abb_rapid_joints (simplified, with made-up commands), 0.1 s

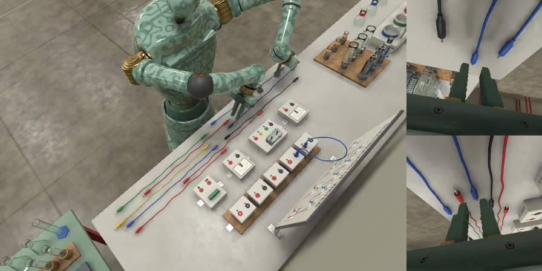R joints 116 -11 -117 85 -116 120 -42, 440 -13 836, 1 -57 -82, 100 2 1, 18. L joints 131 54 -139 123 -144 113 -60, 432 399 835, -1 58 -81, -100 0 1, 18. Torso joints 207. Base. Camera 935 -526 1854, -44 28 -85, 68 73 -11
T_ROB_R: MoveAbsJ [116.2,-11.5,-117.0,84.6,-116.1,120.1,-42.2], v10, fine, tool0;
T_ROB_R: g_MoveTo 18.3;
T_ROB_L: MoveAbsJ [130.5,54.5,-138.8,123.5,-143.9,112.8,-60.0], v10, fine, tool0;
T_ROB_L: g_MoveTo 18.3;
Set_torso [207.3];
Set_base [0.0,0.0,0.0];

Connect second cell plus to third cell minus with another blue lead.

T_ROB_R: MoveAbsJ [115.7,-10.9,-117.3,85.1,-116.5,119.6,-41.8], v30, fine, tool0;
T_ROB_L: MoveAbsJ [130.0,54.8,-139.1,123.1,-144.4,112.2,-59.9], v20, fine, tool0;
Set_base [0.0,-0.1,0.0];
